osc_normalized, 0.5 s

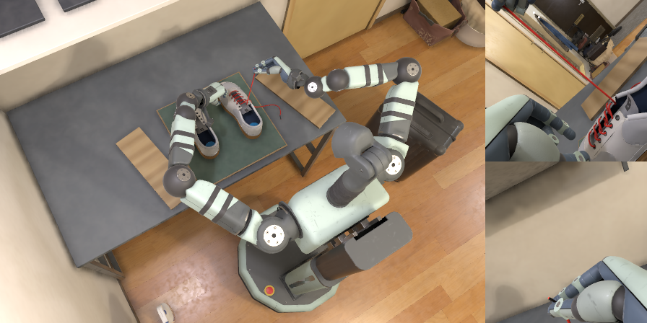R 542 -36 1096, 41 87 -26, 90 -43 0, 0, tips 12 36 105, 14 46 106, 5 38 54, -8 36 48. L 582 69 932, 5 -30 -95, -27 91 -30, 9, tips 13 -24 105, 13 -54 105, 5 -36 62, -8 -34 55. Base. Camera -35 455 2260, 26 -23 -94, -52 -85 6

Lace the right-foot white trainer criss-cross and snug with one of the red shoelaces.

[-0.327, -0.438, -0.327, -0.206, -0.045, 0.156, 1.00, 0.000, 0.000, 0.000, 0.000, 0.000, 0.000, 0.000, 0.000, 0.000, 0.000, 0.000, 0.000, -0.002, -0.004, 0.001, 0.000, 0.000, 0.000, 0.79, 0.000, 0.000, 0.000, 0.000, 0.000, 0.000, 0.000, 0.000, 0.000, 0.000, 0.000, 0.000, 0.000, 0.000, 0.000]
